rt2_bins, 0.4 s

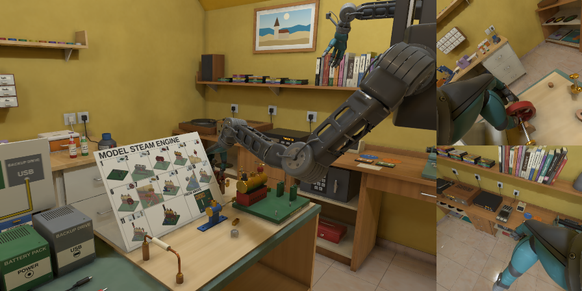R 492 -417 559, 36 33 -87, 4 -94 -34, 96, tips 15 -12 123, 21 106 124, 4 106 125, -13 107 122. L 666 204 103, 0 0 -100, -100 2 0, 34, tips 15 -22 124, 24 -71 126, 6 -72 125, -10 -40 66. Base. Camera -122 1103 503, 64 -73 -24, -75 -66 1

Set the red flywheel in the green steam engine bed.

0 128 128 128 128 128 128 0 128 128 128 128 128 128 128 128 128 128 128 128 128 128 128 128 128 128 206 128 124 128 128 135 128 128 132 128 128 128 128 128 128 128
